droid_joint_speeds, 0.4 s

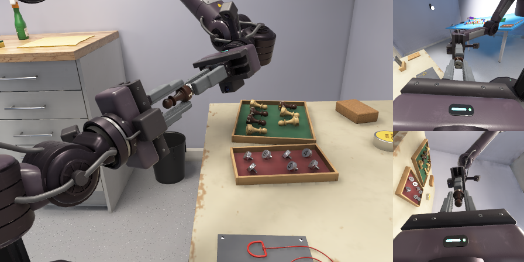R joints 33 -11 -33 64 -63 12 86, 445 286 191, -15 98 13, -23 -16 96, 26. L joints -31 98 -4 93 21 76 -120, 442 320 197, 12 -98 -14, -96 -8 -29, 19. Torso joints 691. Camera 803 -10 350, -67 61 -43, 69 72 -5

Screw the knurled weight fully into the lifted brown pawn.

[0.01, 0.01, -0.02, 0.01, 0.02, 0.00, -0.06, 1.00, 0.03, -0.01, -0.02, 0.00, -0.03, 0.00, 0.07, 0.72, 0.000]
